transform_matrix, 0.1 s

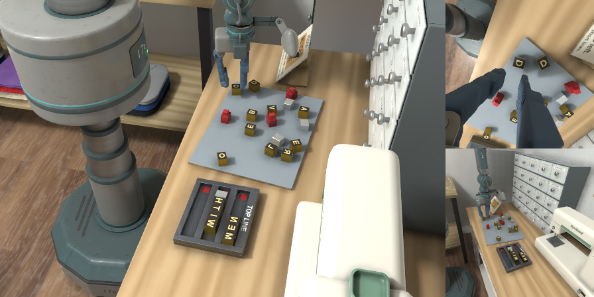R 425 -47 827, 0 -1 -100, 100 7 0, 28. Camera 489 -1059 1581, -8 71 -70, 100 9 -2
matrix: -0.071 0.997 0.001 0.425 0.997 0.071 -0.006 -0.047 -0.006 0.001 -1.000 0.827; gripper: 0.028

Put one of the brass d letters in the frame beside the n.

matrix: -0.081 0.997 0.008 0.428 0.997 0.081 0.000 -0.027 -0.001 0.008 -1.000 0.820
